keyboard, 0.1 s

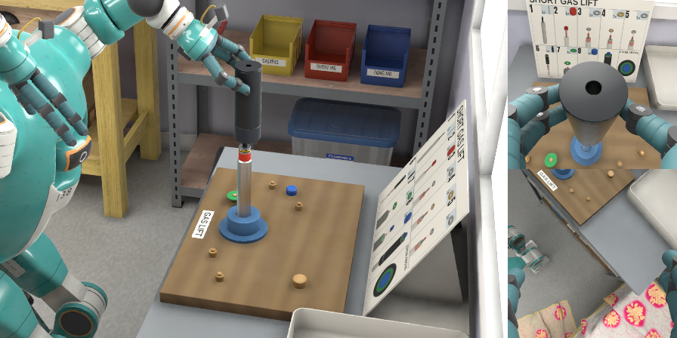R -289 600 1114, 40 90 17, 62 -13 -77, 126, tips 0 -75 146, 12 74 147, -12 74 147. L 1 674 1415, 77 62 -15, -19 0 -98, 42, tips 0 30 145, 12 -29 146, -12 -30 146. Base. Camera 1040, 1 52 85, 100 -2 0

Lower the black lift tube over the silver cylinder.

L> f10 w1 x15
